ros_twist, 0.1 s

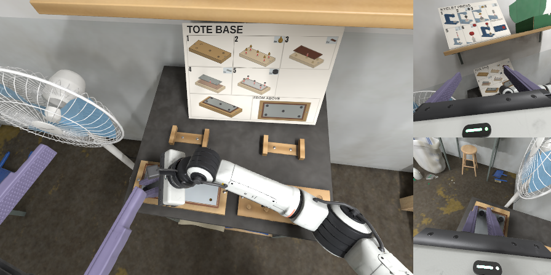R 568 183 55, 19 69 -69, 96 -27 0, 25. L 488 148 424, 75 -65 -7, -66 -75 -7, 128. Base. Camera 364 10 691, 42 -6 -90, -31 -95 -8

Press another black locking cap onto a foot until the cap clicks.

right_twist: {linear: {x: -0.015, y: -0.030, z: 0.082}, angular: {x: 0.00, y: -0.02, z: 0.04}}
right_gripper: {position: 0.028}
left_twist: {linear: {x: 0.000, y: 0.000, z: 0.000}, angular: {x: 0.00, y: 0.00, z: 0.00}}
left_gripper: {position: 0.128}
cmd_vel: {linear: {x: 0.000, y: 0.000}, angular: {z: 0.00}}
